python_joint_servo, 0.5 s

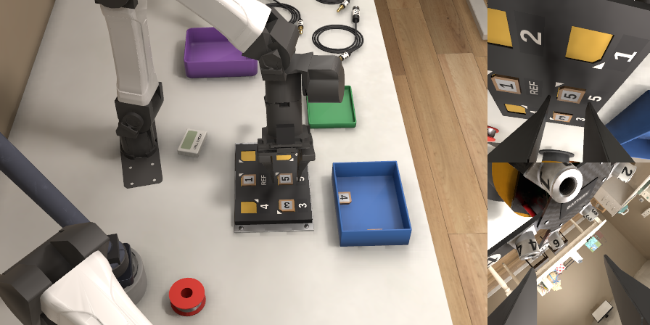R joints -53 -34 145 40 28 -23, 275 -350 123, 84 34 -42, -8 85 53, 75. L joints 25 2 124 46 64 -74, 305 145 29, -7 -46 -89, 98 -18 2, 40. Camera 131 -604 877, 9 68 -73, 98 -18 -4
right.servo_j([-0.929, -0.591, 2.534, 0.699, 0.496, -0.395])
right.gripper.move(0.075)
left.servo_j([0.434, 0.040, 2.157, 0.800, 1.109, -1.288])
left.gripper.move(0.040)

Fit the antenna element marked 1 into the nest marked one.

left.servo_j([0.495, -0.181, 2.264, 0.888, 1.119, -1.222])
